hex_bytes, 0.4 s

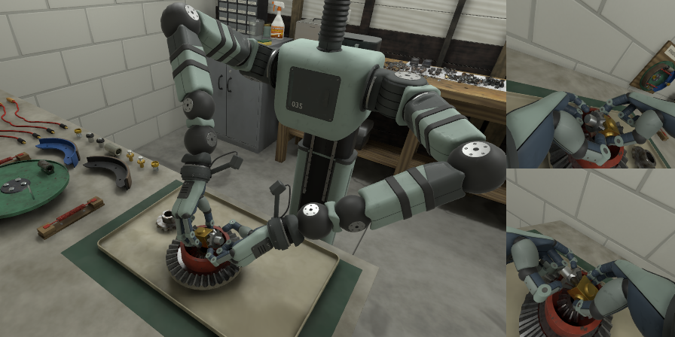R -83 483 472, 33 91 -23, -55 -1 -83, 31, tips 13 17 105, 20 61 105, 6 60 105, -9 36 47. L -54 474 454, -81 30 50, 45 -22 86, 29, tips 13 -11 91, 14 -68 92, 5 -37 53, -8 -36 48. Base. Camera 572, 3 55 84, 100 -5 0

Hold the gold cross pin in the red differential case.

8018048047FC7D37FACCD8008008008008008008008008008008008008478145B880080080084480183984C7FF7DC84D8007F984680180B83E800800800
